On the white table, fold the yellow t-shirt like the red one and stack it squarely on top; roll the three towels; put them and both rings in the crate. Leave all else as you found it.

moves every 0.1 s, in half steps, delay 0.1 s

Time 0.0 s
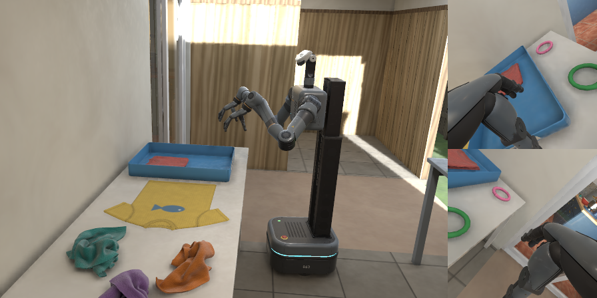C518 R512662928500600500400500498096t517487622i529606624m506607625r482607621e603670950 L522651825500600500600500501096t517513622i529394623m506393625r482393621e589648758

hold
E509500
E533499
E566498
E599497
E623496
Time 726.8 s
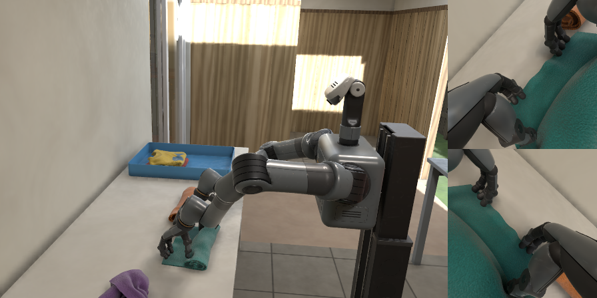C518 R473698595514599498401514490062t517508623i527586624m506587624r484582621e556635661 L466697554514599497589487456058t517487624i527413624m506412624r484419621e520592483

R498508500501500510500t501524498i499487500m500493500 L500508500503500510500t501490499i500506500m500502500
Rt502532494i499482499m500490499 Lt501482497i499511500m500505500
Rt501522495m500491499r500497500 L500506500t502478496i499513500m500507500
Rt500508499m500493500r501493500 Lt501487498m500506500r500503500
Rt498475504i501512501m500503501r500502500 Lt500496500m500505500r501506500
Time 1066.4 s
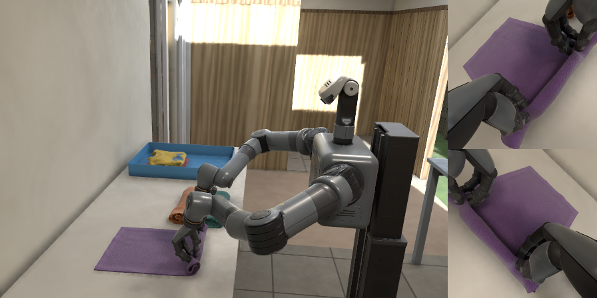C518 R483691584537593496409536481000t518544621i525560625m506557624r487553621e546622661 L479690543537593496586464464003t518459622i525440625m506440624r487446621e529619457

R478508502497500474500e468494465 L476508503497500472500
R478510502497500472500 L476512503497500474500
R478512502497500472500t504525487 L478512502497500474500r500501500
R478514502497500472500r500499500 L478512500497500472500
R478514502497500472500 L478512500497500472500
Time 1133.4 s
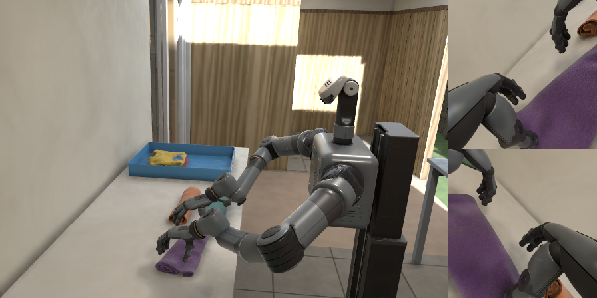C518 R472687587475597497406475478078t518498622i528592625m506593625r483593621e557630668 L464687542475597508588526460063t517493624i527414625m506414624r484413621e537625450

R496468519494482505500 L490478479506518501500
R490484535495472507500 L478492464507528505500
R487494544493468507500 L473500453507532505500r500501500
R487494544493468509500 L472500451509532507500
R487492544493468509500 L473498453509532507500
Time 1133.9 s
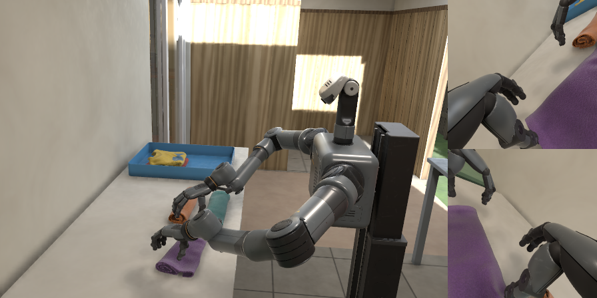C518 R471680593473595487413470462075t517501623i528592625m506593625r483593621e564622674 L460682535476595518579530446063t517493624i527414625m506414624r484413621e542618444

R486492542495468509500 L475500452509532507500
R486492542493468509500 L473498455509532507500
R486492542493468509500 L473500455509532507500
R484490542493468509500 L471498455509532507500
R484490542493468509500 L473498455507532505500
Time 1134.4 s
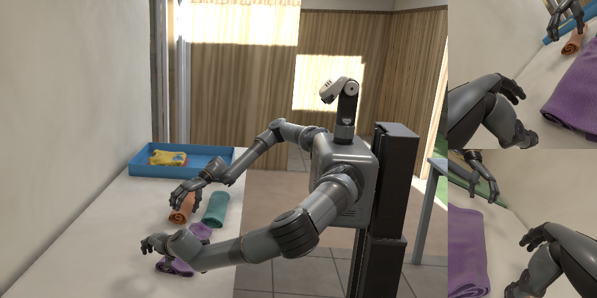C518 R467678604471592473430460440075t517501623i528592625m506593625r483593621e567612677 L452682523477592532557540428063t517493624i527414625m506414624r484414621e542611443

R486492542495466507500 L473498453507532505500
R488494540495468507500 L475498456507532505500
R492496523496480504500 L485500473504520504500
R499500506
hold
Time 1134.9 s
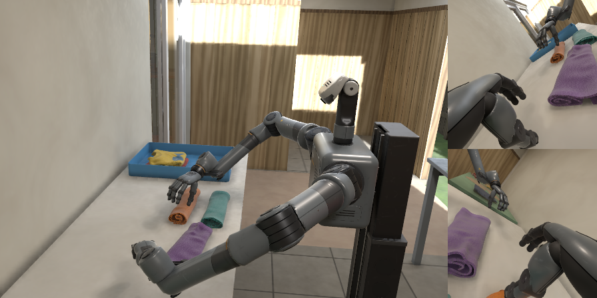C518 R463676613474588461451453426075t517501623i528592625m506593625r483593621e561605674 L446681512482589543534547418063t517493624i527414625m506414624r484414621e536612449

hold
hold
hold
hold
R500500500
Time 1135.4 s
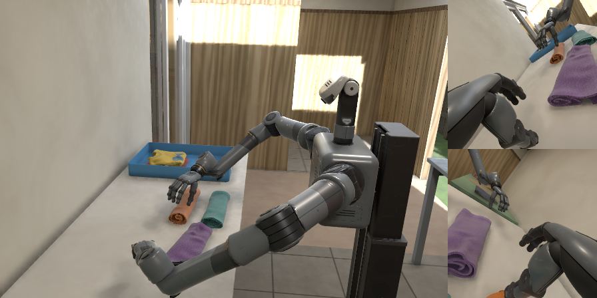C518 R464676613474588461451453426075t517501623i528592625m506593625r483593621e561605674 L446681512482589543534547418063t517493624i527414625m506414624r484414621e536612449

R500500500
hold
hold
R505504487501514494500t500499500i500501500m500501500r500501500 L508500515496494496500t500502500i500498500m500498500r500498500
R509506475505526489500t500498500i500503500m500502500r500502500 L513500531491488493500t500503500i500497500m500497500r500497500
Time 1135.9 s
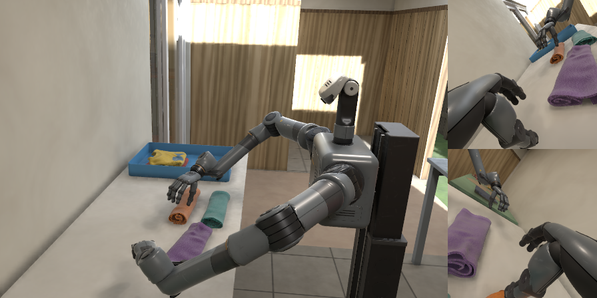C518 R463676613474588461450453427075t517501623i528592625m506593625r483593621e561605674 L446681513482589542535546418063t517493624i527414625m506414624r484414621e536612449

R515504470507530489500m500502500 L516498538489484493500t500503500i500497500m500497500r500496500
R515504470507530487500t500498500i500502500m500502500r500502500 L518498536489484493500i500498500
R513506470507530487500i500501500m500502500 L516498536489484493500t500503500i500497500m500497500r500497500
R513508468507532487500t500498500i500502500m500503500r500502500 L514500537489484491500
R513508468507532487500m500502500r500502500 L514500537489484491500t500504500i500496500m500496500r500497500
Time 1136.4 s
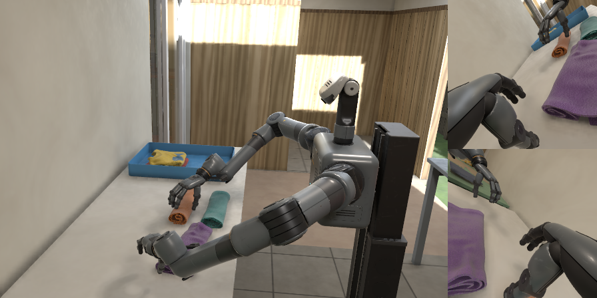C518 R467678605476593474427465442081t517498623i528595625m506596625r483595621e565606676 L451681522483594531549535420071t517497624i528410625m506409624r483409621e537607447

R513506470507530487500t500498500i500502500m500502500r500502500 L514498539489484491500i500498500m500498500
R511506471507530489500r500502500 L516500538489484493500t500504500i500497500m500497500r500496500
R511508471507530489500t500498500i500502500m500502500r500502500 L516500538489484493500
R511508471507530487500m500502500r500502500 L516500538489484491500t500503500i500496500m500496500r500496500
R511506471507530487500t500498500i500502500m500502500r500502500 L514498539489484491500
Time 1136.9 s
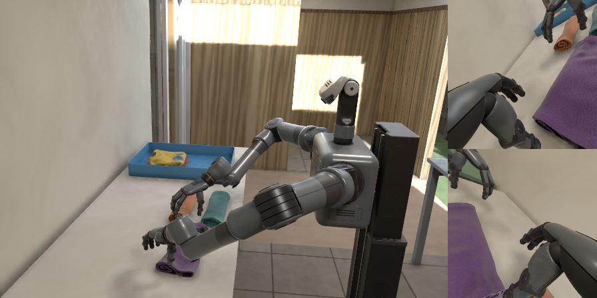C518 R470680598481597486410477464087t517495623i528599625m506598625r483598621e563613676 L455682532487597519563523426080t516502624i528405625m506405625r483405621e533599451

R511506471507532487500m500502500r500502500 L514500537489484491500t500503500i500496500m500496500r500497500
R511506471507532487500t500498500i500502500m500502500r500502500 L514500537489484493500i500498500
R511506469507530487500m500502500e459508470 L514500537489486493500t501504500i500497500m500497500r500497500
R511508471507530487500t500498500i500502500m500502500r500502500e456506467 L514500537489486491500
R511506471509530487500 L514500537489484491500t501503499i500497500m500496500r500496500
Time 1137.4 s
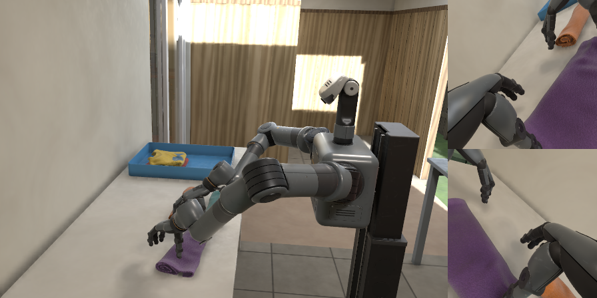C518 R474682590490599496401490491093t516492623i529602625m506601625r483601621e554616669 L459682541493599508575511435091t517507624i528400625m506400625r483400621e527588462

R509510473507528487500m500501500 L514502535489484493500m500497500
R506524483503518492500 L508520521491490495500e483498532
R502542496501506494500 L505540508495498494500e483530512
R500552500500500496500 L500552500497500494500e485538506
R498550500498500496500 L498548500500500496500e487534507
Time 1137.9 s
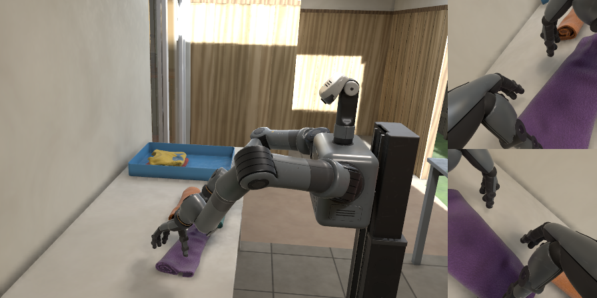C518 R475689586499600501400499507095t516491623i529602625m506602625r482602621e546620662 L461688547499600500581501441095t517509623i529397625m506397625r482397622e522584473

R498538500 L500536500
R500524500500500498500i500500499 L500522500500500500500t500500501i500501500m500501500r500501500
R502516500 L502518500
R502516500t500501501m500499500r500499500 L500518500500500498500
R500518500i500504499 L500516500
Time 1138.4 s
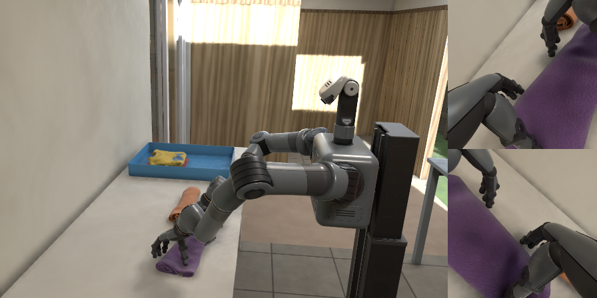C518 R475697586501600500400501507093t516491623i528598626m506602625r482602621e546624660 L461696547500600500581500441095t517509623i529399625m506398625r482398622e519591474

R498516502 L500516500
R500512502t501502501 L500510500t500499500
Ri500501500 L500504500
Rt501504501i500499500
hold
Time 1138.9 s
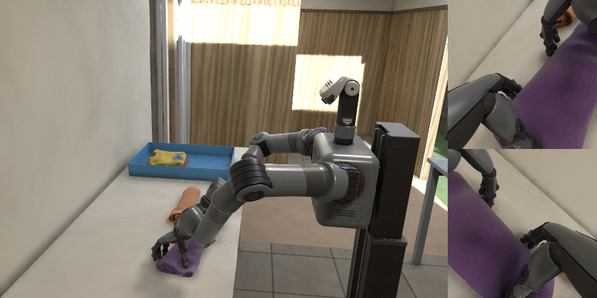C518 R475698586501600500400501507096t517489623i529602625m506602625r483601621e546626660 L462698547501600500581499441094t517509623i529399625m506398625r482398621e519593474

Rt501505501i500498500m500498500r500498500 Lt500496501i500503500m500503500r500501500
R502506500t500507502i500499500m500499500r500495500 Lt500493502i500502501m500501500r501506500
R504506500t500511503i500497501m500498500r501494500 L502504498t500489502i500504501m500502500
R504508500t500508501i500496500m500496500r500497500 L504504498t500494501i500504500m500504500r500502500
R504508500t501506501i500499500m500499500r500498500 L504504498i500501500m500501500r500502500
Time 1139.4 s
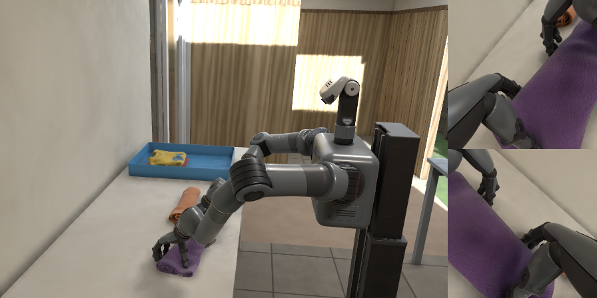C518 R476698585501600500400501507091t516492623i528599625m506600625r483596621e546626660 L462698547501600499581499441089t516506624i528402626m506400625r483403621e519593474

R502508500t501509502i500498500m500499500 L502504498t501498500i500498499m500502500
R502508500t501506501i500498500m500496500r500496500 L502504500t501495500i500502499m500505500r500504499
R504508500t501507501r500496500 L504504500i499507499r500504500
R504508500t501508500i500495499m500493500r500496500 L506504499t501492500i500505500m500505500r500504500
R504508500t501512500i499492499r500496500 L504504500i500505500m500505500r500505500
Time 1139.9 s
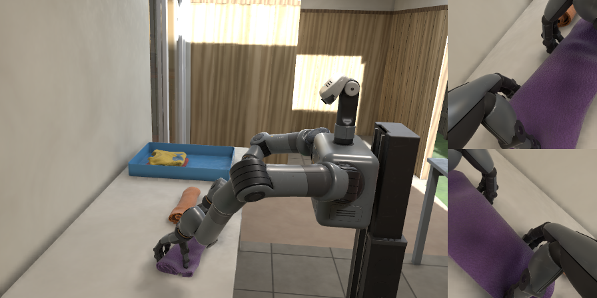C518 R477699585501600500400501507083t515495623i528595625m506595625r483592621e546626660 L463698546501600499581499441080t516503623i528408625m506406625r483407621e519593473

R504508500t501514501i499490500m500495500r500496500 L504504500500500502500t501493500i499506500m500505500
R504506500t501508501i500495500m500495500r500496500 L504504500t501492501i500505500m500505500r500505500
R504506500t501507501i500495500m500495500r500496500 L504504500502500502500t501492501i500505500m500505500r500505500
R502506500i500496500m500495500r500495500 L504504498i499505500m500505500r500505500
R502506500500500502500t501508500i500495500m500495500r500495500 L504506498t502491500i500505500m500505500r500505500
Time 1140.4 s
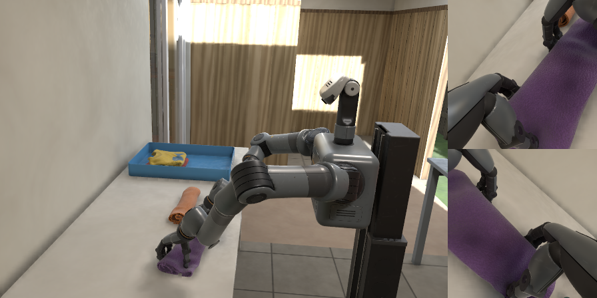C518 R479699584501600500400501507065t515504623i527584625m506586625r484586621e546626660 L464698546500600500581499441067t515497623i527414625m506414625r484415621e520593472

R504506500t502511500i500495500m500495500r500495500 L504506498t502488500i500505500m500505500r500505500
R504506500500500504500t502512500i500495500m500495500r500495500 L504506500500500502500t501488500i500505500m500505500r500505500
R502506500t502511500i500495500m500495500r500495500 L504506500t501489500i500505500m500505500r500505500
R502508500t501507500i500495500m500495500r500495500 L504506498t501500500i500505500m500505500r500505500
R502508500i500495500m500495500r500495500 L502508498502500502500i500505500m500505500r500505500
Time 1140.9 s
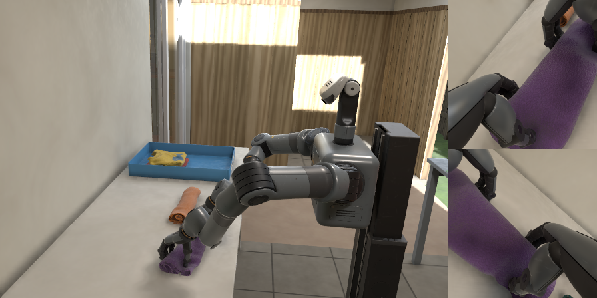C518 R480699584499600500400499507049t516513623i526577625m506579625r485579621e547627661 L466698545500600499581500441050t515488623i526421625m506421625r485422621e520594470

R504506498502500502500t501499500i499495500m500495500r500495500 L504508498i500505500m500505500r500505500
R504506498i499495500m500494500r500495500 L506506497i500505500m500505500r500505500
R506508497i499494500m500494500r500494500 L508508497502500502500i500505500m500505500r500505500
R508508499500500502500i499494500m500494500r501494500 L508508497i500505500m500505500r500505500
R508506499t501501501i500497500m500497500r501494500 Li500505500m500505500r500505500
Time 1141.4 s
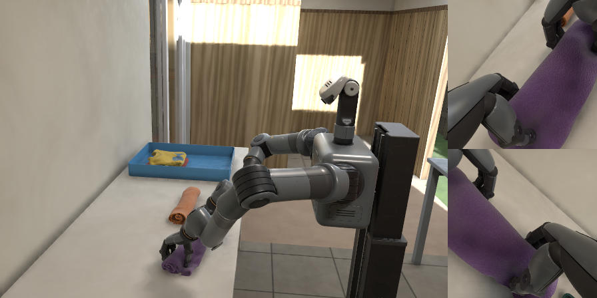C518 R480699584499600501400499507042t516513623i526571625m506572625r485572621e547627660 L466698545498600500581501441044t516488623i526427625m506428625r485429621e521595468

Rt501506500i500497499m500498499r501494500e500498500 L506508497500500502500t501498501i500501500m500501500r500505500
R502508500t501510500i500495499m500498499r500495500 Lt501493500i500503499m500501499r500504500
Rt501511499i500494499m500497499r500496499 L502508498t502488499i500505499m500502499r500504500
Lt502489499m500503499
Rt502510499i500495499m500497500r500497500 Lt502490499i500504499m500503500r500502500
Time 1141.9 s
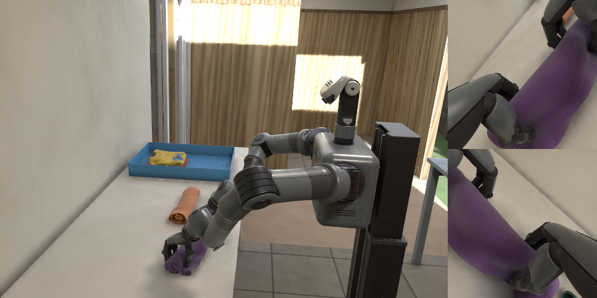C518 R482699583498600501400498507030t516519623i525565624m506567624r486564621e547627661 L468698545498600500581502441033t516482623i525434624m506433624r486436621e522595467

Ri500495499m500497500r500496500 Lt502492499i500504499m500503500r500503500
Rt501508499m500497500 Lt501492500m500503500
Rt501508499i500495499m500497499r500497500 Li500504500r500503500
Rt501509499m500497499r500497500 Lt501493500m500503500
Lt501492499i500504500m500503500r500503500
Ri500495499 Lt501491498i500505499m500504499r500504500
Rt501509499m500497500r500498500 Lt501492499m500504499
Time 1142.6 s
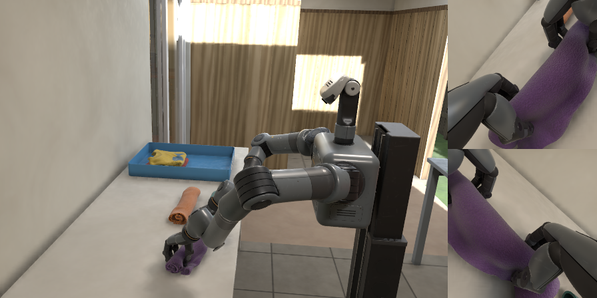C518 R482699583498600501400498507024t516522623i525562624m506563624r486559621e547627661 L468698545498600500581502441023t516477623i525438624m506437624r486440622e522595467

Lt501494499r500503499
Rr500498500 Lt501495500i500503500
R496500502r500497499 L498500498t501496500i500501500m500501500r500500499
R496490502t501508499 L498490498500498498500i500498500m500498500r500496500
R494482503500498500500t501507499i500497500m500499500r500500499 L496484498t500496500i500496500m500496500r499493500
R496478502t500506500i500501500m500501500r500504500 L498478498r499494500
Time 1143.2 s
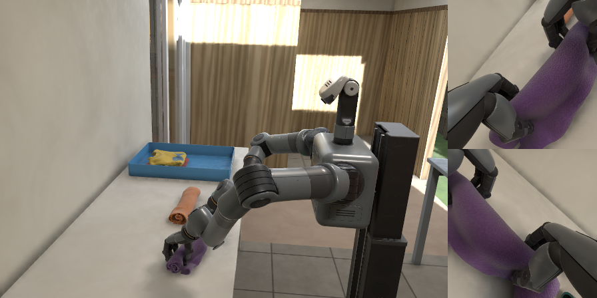C518 R481697583498600501400498507022t517523623i525561624m506562624r486558621e547626661 L467696545499600500581501441022t517475623i525437625m506437625r486439621e522594468

R498476502500498498500t500505500i500503500m500503500r499507500 L500476498500498500500t500496500m500498500r500496500
R498474500t500506500i500503500r499506500 L500476500500498498500
R498476500500500498500r500505500 L498476500t500495499i500502499m500502499r500505500
R498478500500498498500t500506499r500502500 L498476500500498498500t500492498i500505499m500503499
R496470502498494496500t500506499 L502470502500494496500t501491498i500505499m500504499r500505500e506472503
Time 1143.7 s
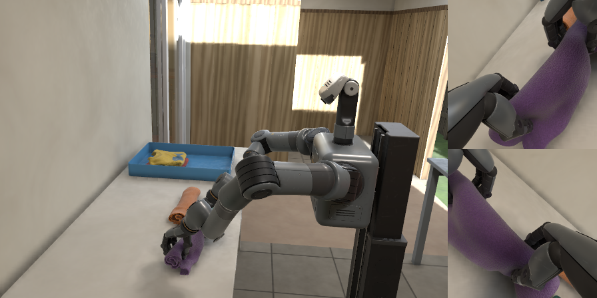C518 R480691584500600500400500506025t517525624i525566625m506566625r486566621e547623662 L467690545500600500582500442022t517472623i525434624m506434624r486437621e523588468

R494460505497492494500t500507499m500499500r500499500e501466510 L506462501497492494500i500505499e508468503
R497456506497490492500e501462510 L510458501497490492500e510468501
R497456506497490492500t500507499i500498500e503464510 L510456503497490492500e512470499
R494458505497488492500i500497499 L508458503497490492500t500495499i500503500r500502499e512474499
R492458505499488492500t500506498m500498499 L508458503497488492500t500497499i500502500m500501500e512478497
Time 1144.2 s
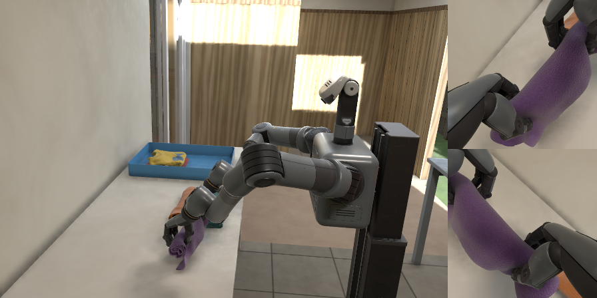C518 R479681585505600498400505497023t517527624i525567625m506567625r486566621e548615664 L469680545505600499586495449018t517470623i525436624m506436624r486439622e525581468

R497456506499490492500 L512456503497490492500t500498500i500501500e513482491
R503452508499490492500t499506498i500497499m500497499 L516454502497490492500e513476494
R507454507499490492500 L517452506499490492500t500498500e514470502
R505452508499490492500t499505499i500499500m500499500r500499500 L517452508499490492500r500502500e515468504
R505454508497492492500t500506499i500498500r500495500 L517454506497492492500e515470504
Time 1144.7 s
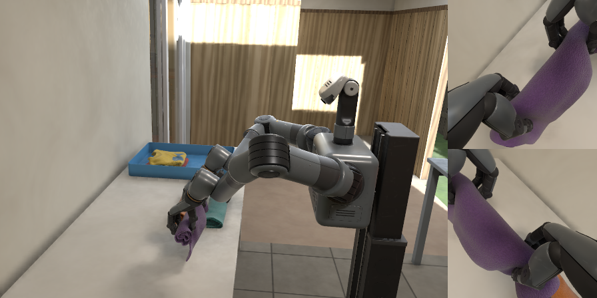C518 R479669587513599498402512487022t517528624i525566624m506566624r486566621e549607666 L473668546513599498590488458020t517472624i525436625m506436624r486440621e529574467

R505454508497492492500t500509498i500496499m500498499 L517456504497492492500i500501500e514470502
R505470506499494494500t500510498i500495499 L512470503499494494500t500498500e510480503
R500486502t500509498
Rt500508498m500498500
Rt500507498 Lt500497499
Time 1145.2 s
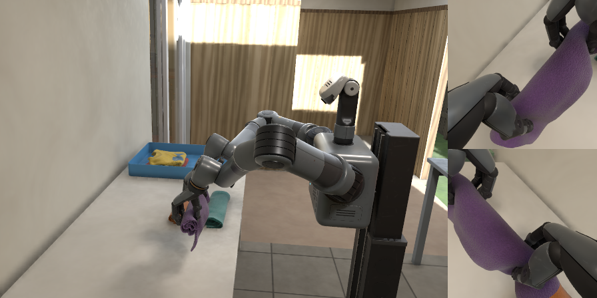C518 R480661588517598498403517483021t517529624i525566625m506566624r486562621e551602667 L476660547518598498591483463021t517473624i525435625m506436624r486441621e532569468

Rt500506498i500497499
R502500500t500505499
Rm500499500
Rt500507499
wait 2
Rt499506499i500497500r500498499
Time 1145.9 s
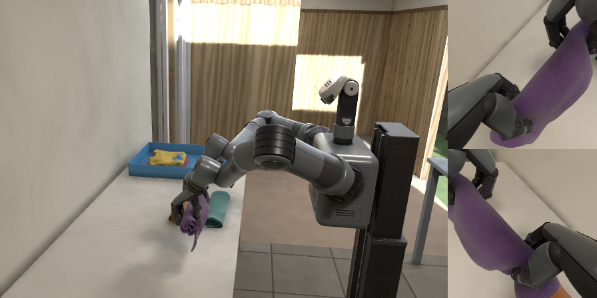C518 R480661588517598498403517483021t518528624i525566624m506566625r486562621e551602667 L476660547518598498591483463021t517473624i525435625m506436624r486441621e532569468

R500498500 L502498500t500495499i500503499m500502500
R502490500t500510497i500494499m500497499 L504490500t501493499i500504499
R504482500t500511497r500498500 L504482500t501491498i500504499m500503499
R506478499t500511497 L504478500t501489498i500505499
R504478500m500497499 L504478500m500503499
R504478502 L504480500t501491498i500505499
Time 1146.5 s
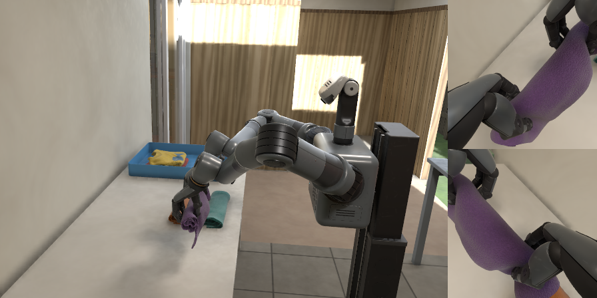C518 R481657588517598498403517483020t518529624i525565625m506565624r486561621e551600668 L477657547518598498591483463016t517470623i525437625m506437624r486441621e533568467

R504480502 L504482500t501491497m500503499r500502500
R502488500 L504488500i500506498
hold
Lt501491498
hold
Lm500503499
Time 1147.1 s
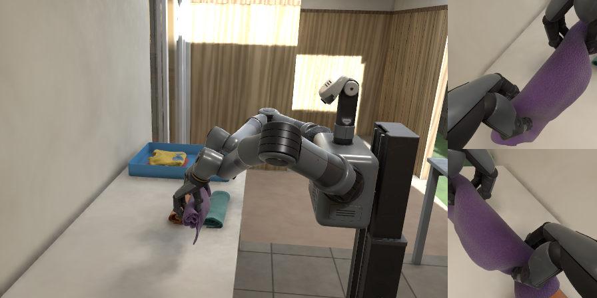C518 R481654588517598498403517483020t518529624i525565625m506565624r486561621e552599668 L477653547518598498591483463015t517469623i525438624m506437624r486442622e535566466

hold
B500500496
B500500490
B500500481
B500500474
R503500504 L501498504 B500500466
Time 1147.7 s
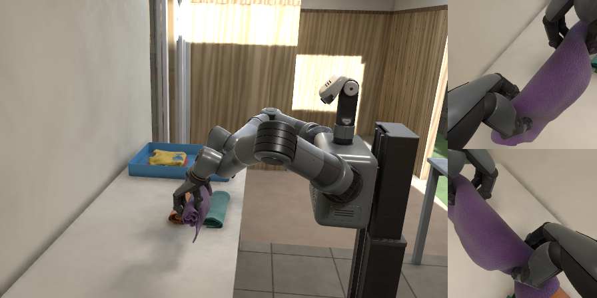C518 R483654592517598498402517486020t518529624i525565625m506565624r486561621e554599669 L477653551518598498590483459015t517469623i525438624m506437624r486442622e532566468

B500500460
B500500454
R500498502 B500500449
B500500443
L501500502 B500500437
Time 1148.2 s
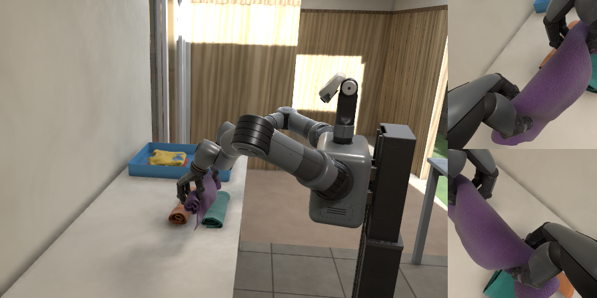C518 R491654614517598495401517502019t517529624i525565625m506565624r486561621e573599677 L479653574517598495582483445015t518469623i525438624m506437624r486442621e520566482

R503500501 B500500432
B500500427
B500500424
B500500421
B500500418
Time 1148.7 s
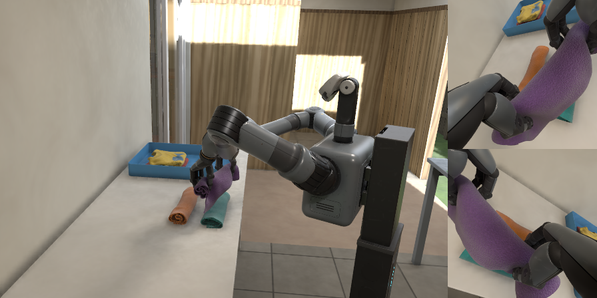C518 R511654643515598490405517528019t516530623i525565625m506565624r486561621e606599683 L488653609515598490565483426014t519469623i525438624m506437624r486442621e504566508

R501500502 B500500416
B500500415
B500500414
B500500413
R501498498 B500500414
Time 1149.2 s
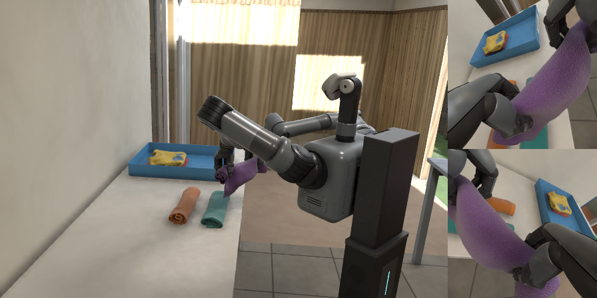C518 R543654671511598486419517556019t516530623i525565625m506565624r486561621e646599679 L512653645511598486539483409014t519468623i525438624m506438624r486442621e495566543

B500500416
B500500418
B500500420
B500500423
B500500428
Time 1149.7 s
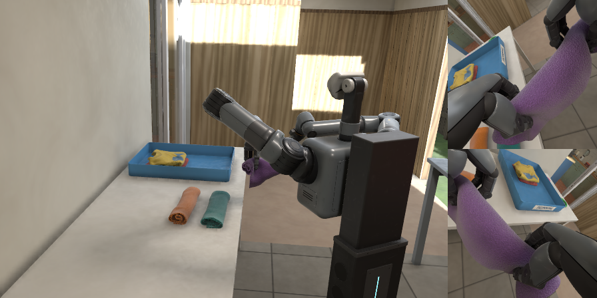C518 R582654686506598484439517578018t515530623i525565625m506565624r486561621e682599663 L544653671506598483509483402014t519468623i525438624m506438624r486442621e498566580

B500500433
B500500438
B500500442
B500500448
R498500500 B500500455
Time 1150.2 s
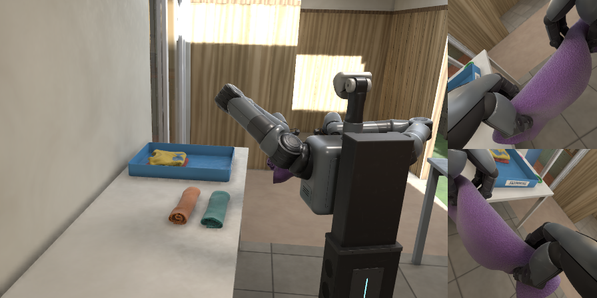C518 R614654690502598483460517590018t515530623i525565625m506565624r486561621e707599642 L573653684502598482486483402013t519468623i525438624m506438624r486442621e507566607

B500500462
B500500468
L496500500 B500500475
R498498500 B500500482
R496498500 L496500498 B500500490
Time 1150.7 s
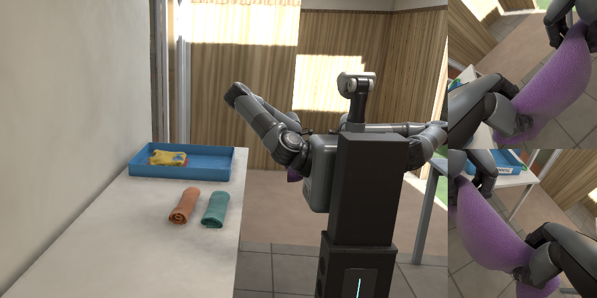C518 R631654689500598482471517594018t515530623i525565625m506565624r486561621e718599629 L590653688500598482474483405013t519468623i525438624m506438624r486442621e516566621

B501500496
L498498500 B505500500
R500500500 B511500501
B518500500
B525500500
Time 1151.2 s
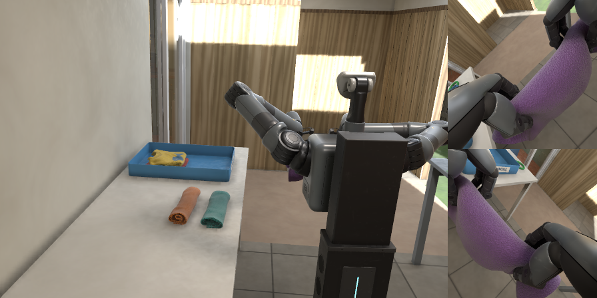C518 R632654691500599483472516595018t515530623i525565625m506565624r486561621e719599629 L591653691500598483473483405013t519468623i525438624m506438624r486442621e517566625

B533500499
B539500499
B545500499
B550500498
B555500498
